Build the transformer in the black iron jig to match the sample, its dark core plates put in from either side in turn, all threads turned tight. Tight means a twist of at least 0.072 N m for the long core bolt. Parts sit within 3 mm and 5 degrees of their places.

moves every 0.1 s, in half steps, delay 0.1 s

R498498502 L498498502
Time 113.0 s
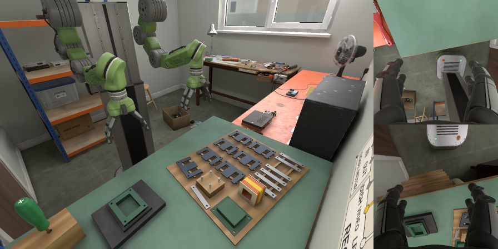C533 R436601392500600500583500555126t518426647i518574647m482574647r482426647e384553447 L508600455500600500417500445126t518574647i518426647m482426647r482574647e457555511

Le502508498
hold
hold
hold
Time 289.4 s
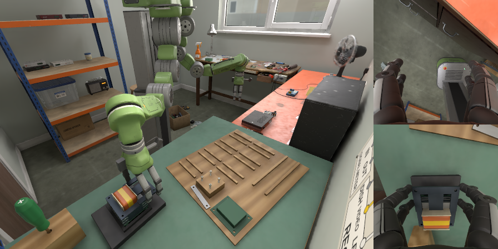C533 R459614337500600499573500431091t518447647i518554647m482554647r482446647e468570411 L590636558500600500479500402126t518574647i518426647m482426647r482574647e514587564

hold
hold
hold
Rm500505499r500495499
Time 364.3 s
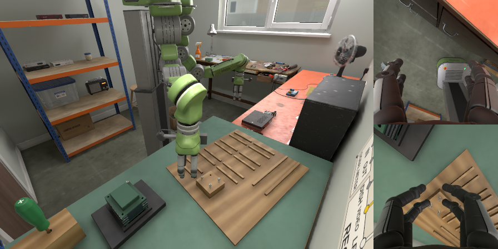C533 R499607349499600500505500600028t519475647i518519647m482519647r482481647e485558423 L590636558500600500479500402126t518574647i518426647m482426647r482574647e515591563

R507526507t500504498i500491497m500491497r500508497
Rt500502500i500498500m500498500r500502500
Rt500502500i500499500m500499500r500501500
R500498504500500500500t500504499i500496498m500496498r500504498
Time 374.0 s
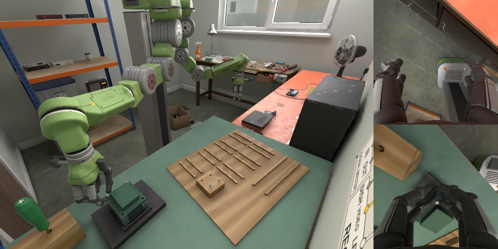C533 R432610328499600500503500600014t519485646i518515647m482515646r482484646e455552402 L590636558500600500479500402126t518574647i518426647m482426647r482574647e515593563

R500462502m500498500r500501500
R521448508500512500500m500499500
R558454521500532500500m500501500
R592472530500546500500
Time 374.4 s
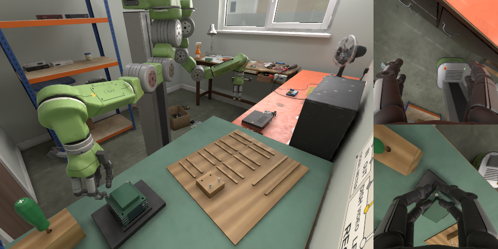C533 R436603329499600500510500600014t519485646i518515647m482514646r482484646e456549402 L589636558500600500479500402126t518574647i518426647m482426647r482574647e515593563

R613492534500556500500
R621504535502562498500
R623510537502562498500
R621510537502562498500
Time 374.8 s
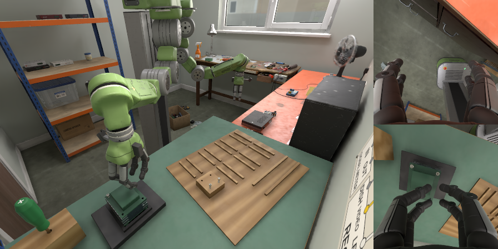C533 R460601336499600499549501587014t519485646i518515647m482515647r482485646e467556409 L590636559500600500479500402126t518574647i518426647m482426647r482574647e515593563

R621510537502562498500
R621510537502562498500e550516527
R623510537502562498500e550508525
R621508537500562498500e548510522
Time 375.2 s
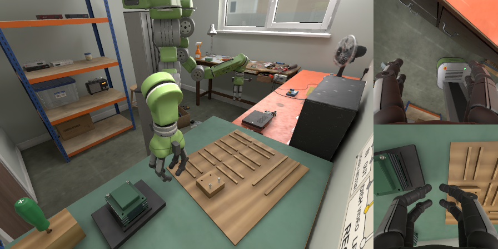C533 R489604344499600500586500551014t519485646i518515647m482515647r482485646e481563417 L590636558500600500479500402126t518574647i518426647m482426647r482574647e515593563

R621508537500562498500e547510518
R617510535500560498500e547510516
R609514534500558498500e545518508 Le502500500
R584524528502546498500
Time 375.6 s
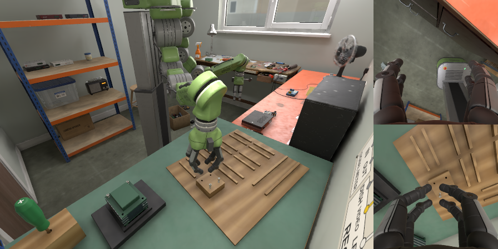C533 R512606350500600500599500514014t519485646i518515647m482515647r482485646e489565421 L590636558500600500479500402126t518574647i518426647m482426647r482574647e515593563

R547534516500526498500
R517530508500510498500
R504516504
hold
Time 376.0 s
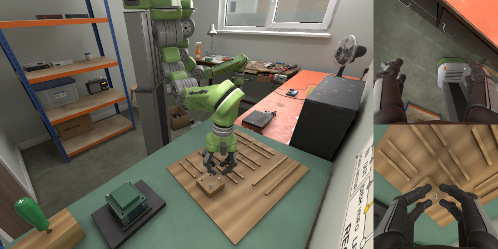C533 R522612353500600501600500496014t519485646i518515647m482515647r482485646e494570422 L590636558500600500479500402126t518574647i518426647m482426647r482574647e515593563

hold
hold
R498516502498500500500
R498532500
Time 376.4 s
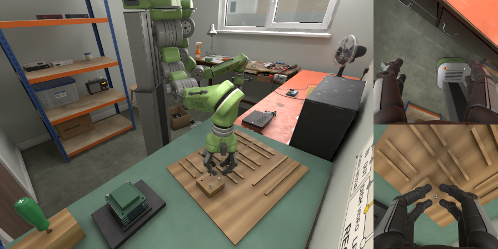C533 R522613353500600501600500497014t519485646i518515647m482515647r482485646e494570422 L590636559500600500479500402126t518574647i518426647m482426647r482574647e515593563

R500536500
R498528500
R498516502498500500500
hold
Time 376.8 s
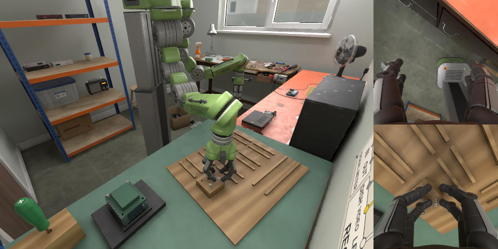C533 R522620352500600500600500496014t519485646i518515647m482515647r482485646e494575422 L590636558500600500479500402126t518574647i518426647m482426647r482574647e515593563

hold
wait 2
Rt500502500i500497500m500497500r500502500
Rt500504500i500495500m500495500r500504500
Rt500504500i500495500r500504500
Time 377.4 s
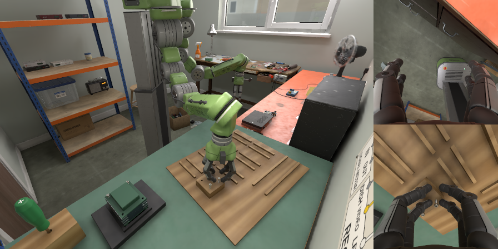C533 R522620352500600500600500496012t519486646i518514647m482514647r482485646e494575423 L590636558500600500479500402126t518574647i518426647m482426647r482574647e515593563

Rt500504500i500495500m500495500r500505500
Rt500504500i500495500m500495500r500505500
Rt500504500i500495500m500495500r500505500
Rt500504500i500496500m500498500r500502500
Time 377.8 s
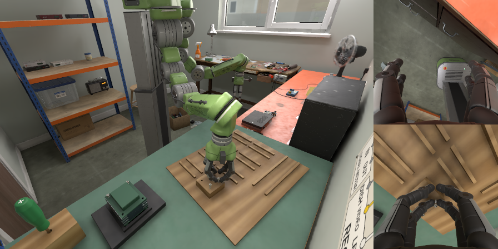C533 R522620352500600500600500496000t519491646i518508647m482509647r482490647e494575423 L590636558500600500479500402126t518574647i518426647m482426647r482574647e515593563

R498498504t500501500i500499499m500498499
Rt500503499i500494497m500493497r500507497
R500494502t500505497i500490495m500489495r500511495
R500488502t500503498i500494497m500493497r500507497
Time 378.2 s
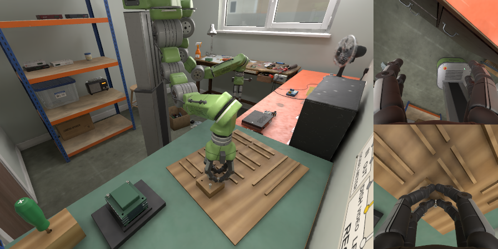C533 R522620353500600500600500496000t519493646i518506646m482508647r482491647e494575423 L590636558500600500479500402126t518574647i518426647m482426647r482574647e515593563

R500474502t500502499i500496498m500494498r500505498
R500460502
R498444502500502500500t500502499
R490438499500508500500
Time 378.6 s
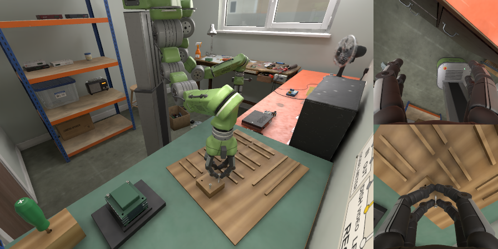C533 R522612353500600499600500496000t519493646i518505646m482507647r482491647e494571422 L590636558500600500479500402126t518574647i518426647m482426647r482574647e515593563

R463448485500528500500e489462483
R434462470500552500500e478462480 Le500498500
R419474463500566500500e470472473
R415482460500568500500e468482471
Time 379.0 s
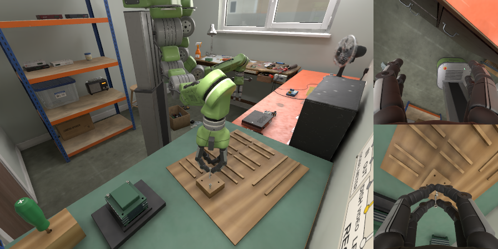C533 R513604348500600499595500470000t519492646i518505646m482507647r482491647e492565419 L590636559500600500479500402126t518574647i518426647m482426647r482574647e515593563

R413486458500568500500t500502499e469482467
R413486460500570500500e467482469
R415484462500570500500
R415482460498570500500
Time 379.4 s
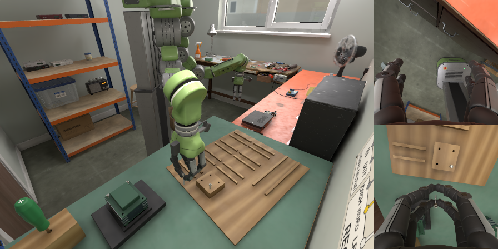C533 R492601338501600501562500422000t519492646i518505646m482507647r482491647e483560411 L590636558500600500479500402126t518574647i518426647m482426647r482574647e515593563

R415484460498568500500t500502499
R415486460500568500500
R419486463500566500500
R427490467498558502500
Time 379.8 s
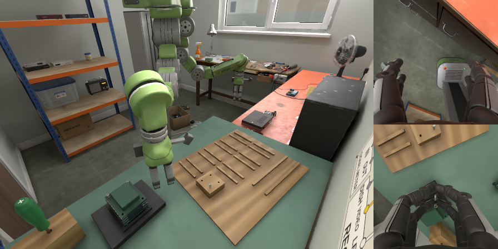C533 R476599330501600501522501402000t519492646i518505646m482507647r482491647e477558405 L590636558500600500479500402126t518574647i518426647m482426647r482574647e515593563

R452508480498540502500
R475522492498520500500
R492518499498506500500
hold
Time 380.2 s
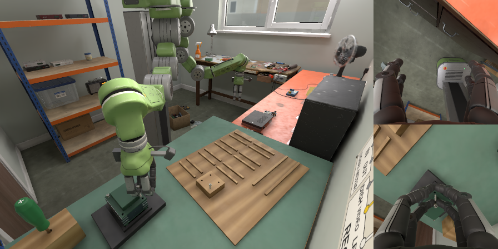C533 R467601325501600500497501400000t519492646i518505646m482507647r482491647e471558400 L590636558500600500479500402126t518574647i518426647m482426647r482574647e515593563

hold
hold
R500504504
R503508506
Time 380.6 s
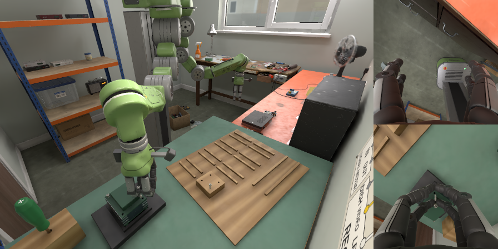C533 R467602325501600500497500400000t519492646i518505646m482507647r482491647e471559400 L590636558500600500479500402126t518574647i518426647m482426647r482574647e515593563

R503506506
hold
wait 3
R498496502
hold
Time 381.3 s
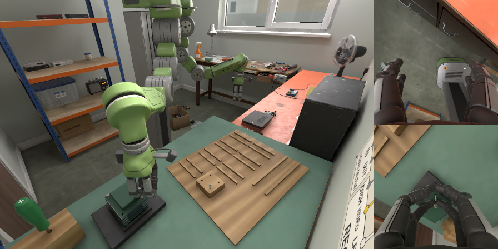C533 R468603326501600500497500400000t519492646i518505646m482507647r482491647e472560401 L590636558500600500479500402126t518574647i518426647m482426647r482574647e515593563

hold
hold
R500498502500502500500
hold
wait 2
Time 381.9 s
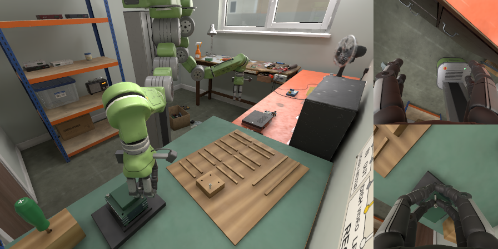C533 R468603326501600500496500400000t519492646i518505646m482507647r482491647e472560400 L590636558500600500479500402126t518574647i518426647m482426647r482574647e515593563

hold
R500498504
R500500504500498500500
R500502502
R500504502
R498504502
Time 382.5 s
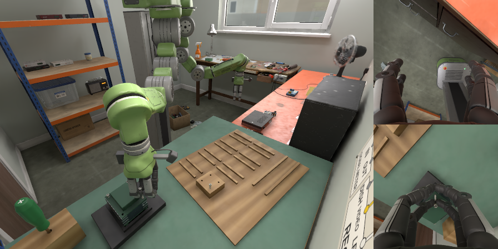C533 R468604326501600500497500400000t519492646i518505646m482507647r482491647e472560401 L590636558500600500479500402126t518574647i518426647m482426647r482574647e515593563

R498504504
hold
hold
hold
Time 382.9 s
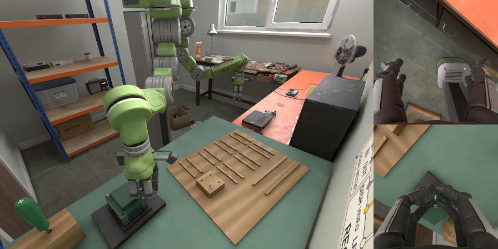C533 R468604326501600500497500400000t519492646i518505646m482507647r482491647e472561401 L590636558500600500479500402126t518574647i518426647m482426647r482574647e515593563

R498510502
R498520504
R498526504
R500522502
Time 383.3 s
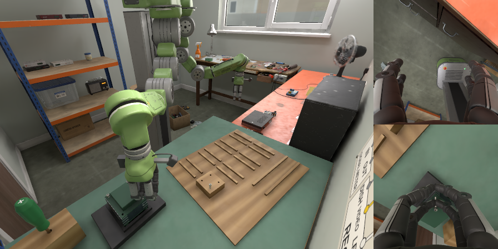C533 R468608326501600500497500400000t519492646i518505646m482504646r482495645e472563401 L590636558500600500479500402126t518574647i518426647m482426647r482574647e515593563

R500512504m500499499r500501499
R498502504i500497499m500501499r500500499
Rm500501499r500499499
Rm500502500r500498500
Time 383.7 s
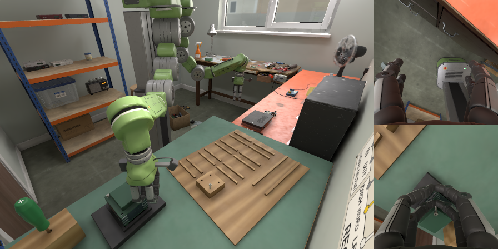C533 R468610326501600500497500400000t519492646i518505646m482504645r482494644e472564402 L590636558500600500479500402126t518574647i518426647m482426647r482574647e515593563

Rt500501499i500498499m500503500r500497500
Rt500499500i500500499m500505501r500495501
Rt500496500i500506500m500510501r500491501
Rt500494501i500509501m500511502r500491502
Rt500494501m500508501
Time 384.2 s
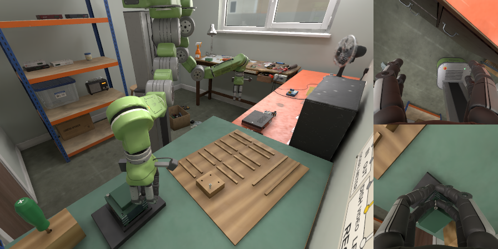C533 R468610326501600500497500400000t519491646i518507646m482510646r482489645e472564402 L590636558500600500479500402126t518574647i518426647m482426647r482574647e515593563

Rr500497501
Ri500502500m500501500
Rm500499500r500501500
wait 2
R500474502m500499500
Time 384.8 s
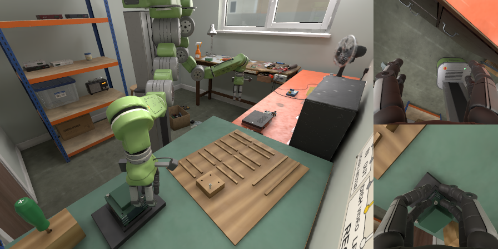C533 R468610326501600500497500400014t519485647i518515647m482516647r482484647e472564402 L590636558500600500479500402126t518574647i518426647m482426647r482574647e515593563

R508454505500502500500
R541462516500506500500m500499500r500501500
R580486529500512500500
R603504535500516500500
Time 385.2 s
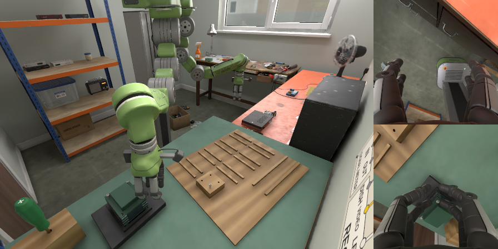C533 R474604328501600500494500400014t519485647i518515647m482516647r482484647e474562402 L589636558500600500479500402126t518574647i518426647m482426647r482574647e515593563

R613512536500518500500
R615514537500518500500
R611514536500518498500
R607514536500516498500
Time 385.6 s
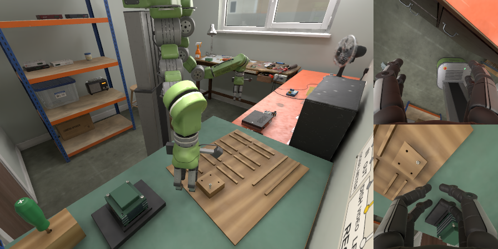C533 R502607336500600499479499402014t519485647i518515647m482515647r482485647e487569409 L590636558500600500479500402126t518574647i518426647m482426647r482574647e515593563

R595514533502514500500e543510514
R570520526502510500500e531508513
R539524516500506498500
R515516507
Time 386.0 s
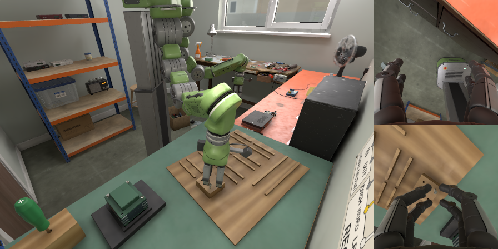C533 R518612341500600500471500404014t519485647i518515647m482515647r482485647e494572411 L590636558500600500479500402126t518574647i518426647m482426647r482574647e515593563

hold
hold
hold
R496514500
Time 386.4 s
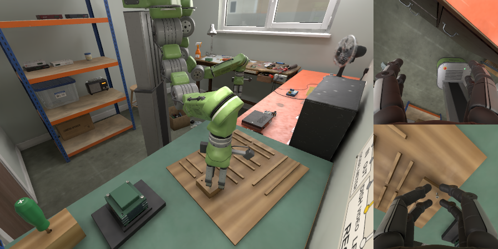C533 R518612341500600500471500404014t519485647i518515647m482515647r482485647e495572412 L589636558500600500479500402126t518574647i518426647m482426647r482574647e515593563

R494532497
R494536497
R496530500
R498518502
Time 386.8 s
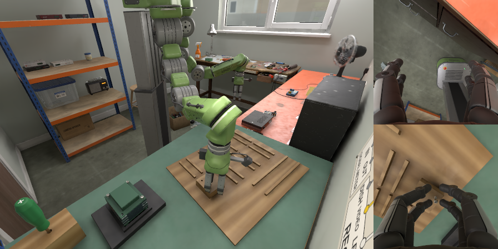C533 R518619340500600500471500404014t519485647i518515647m482515647r482485647e494574412 L590636558500600500479500402126t518574647i518426647m482426647r482574647e515593563

hold
hold
hold
Rt500506500i500495500m500495500r500505500
hold
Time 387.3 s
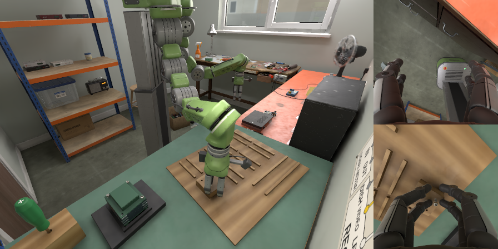C533 R518620340501600500471500404014t519485647i518515647m482515647r482485647e494575412 L590636559500600500479500402126t518574647i518426647m482426647r482574647e515593563

Rt500506500i500495500m500495500r500505500
Rt500506500i500495500m500495500r500505500
Rt500505500i500495500m500495500r500505500
Ri500495500m500495500r500505500
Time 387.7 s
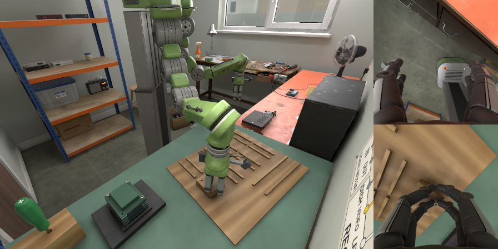C533 R518620340501600500471500404000t519493647i518508647m482509647r482491647e494575412 L590636558500600500479500402126t518574647i518426647m482426647r482574647e515593563

R500496502t500503498i500496498m500496498r500504498
R500492502t500504498i500495497m500495497r500505497
R500482502
R500466502
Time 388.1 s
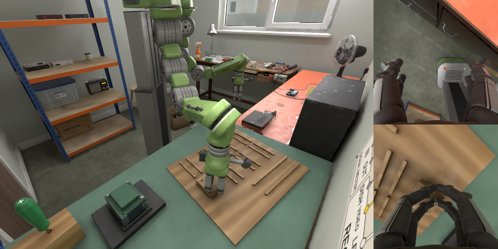C533 R518619340501600500471500404000t519494647i518507647m482508646r482492646e494575412 L590636558500600500479500402126t518574647i518426647m482426647r482574647e515593563

R494452501500502502500
R484444497
R459450484500506500500
R423464467500512500500
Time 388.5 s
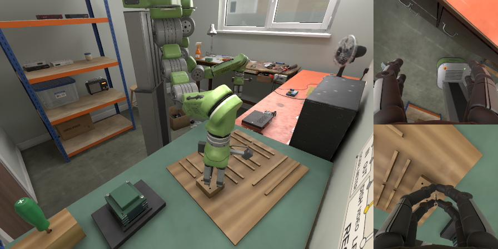C533 R516609339500600499470499405000t519495647i518507646m482508646r482492646e494571410 L590636559500600500479500402126t518574647i518426647m482426647r482574647e515593563

R398474455500514500500
R388476452500514500500
R386478452500516500500
R386476452500516500500t500502498i500496498
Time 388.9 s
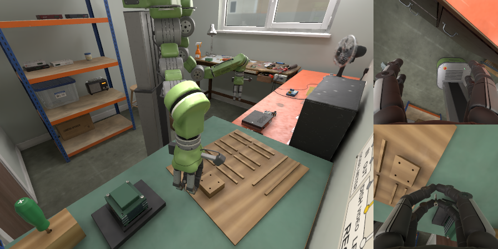C533 R494604329500600500460500408000t519495647i518507646m482508646r482492646e486565404 L589636558500600500479500402126t518574647i518426647m482426647r482574647e515593563

R388476452498516500500
R388476452498514500500
R390478452498514500500
R394478454498514500500
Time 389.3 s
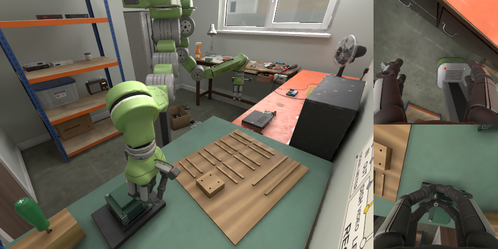C533 R470600318501600501450501413000t519494646i518507646m482508646r482492646e474556395 L590636558500600500479500402126t518574647i518426647m482426647r482574647e515593563

R417492466498512502500
R452512480498508502500
R481522492
hold
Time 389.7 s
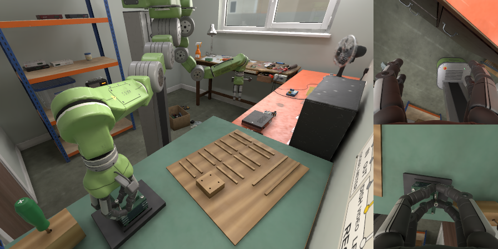C533 R455600312501600501443501418000t519494646i518507646m482508646r482492646e465544388 L589636558500600500479500402126t518574647i518426647m482426647r482574647e515593563

R500502502
hold
R498500504498500500500
hold
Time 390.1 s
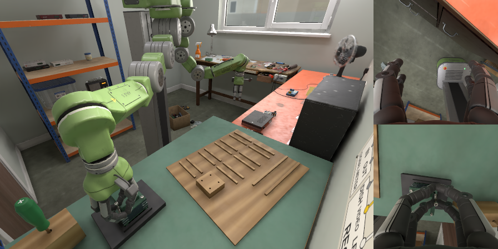C533 R455601312500600500443500417000t519494646i518507646m482508646r482492646e465544388 L590636558500600500479500402126t518574647i518426647m482426647r482574647e515593563

R500498502
R500496502
hold
hold
R500500504
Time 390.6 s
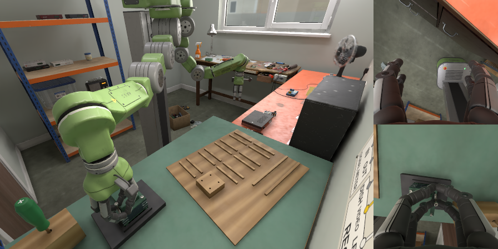C533 R455601312500600500443500418000t519494646i518507646m482508646r482492646e465545388 L590636558500600500479500402126t518574647i518426647m482426647r482574647e515593563

R501506506
hold
hold
R500498504t500502499i500497498
